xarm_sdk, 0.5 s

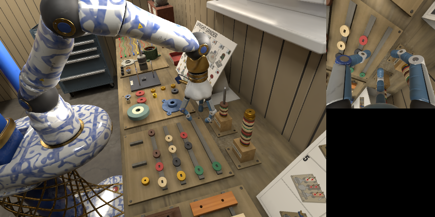R 567 -100 80, -1 -1 -100, 100 1 -1, 54, tips 0 -34 147, 30 18 147, -31 17 147. Base. Camera 393 -598 532, 8 79 -61, 97 -21 -14
arm.set_servo_cartesian([566.6, -100.3, 79.7, -179.6, 0.3, 90.4])
arm.set_gripper_position(322)
arm.move_thumb(0.0, -34.4, 147.0)
arm.move_index(29.9, 17.7, 146.8)
arm.move_middle(-31.1, 17.4, 146.7)
base.move(0.0, 0.0, 0.0)

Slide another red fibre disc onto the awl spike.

arm.set_servo_cartesian([508.2, -104.2, 31.1, -179.6, -0.3, 90.4])
arm.set_gripper_position(334)
arm.move_thumb(0.0, -35.5, 146.9)
arm.move_index(31.6, 18.5, 146.9)
arm.move_middle(-31.7, 18.2, 146.7)
base.move(0.1, 0.0, 0.0)
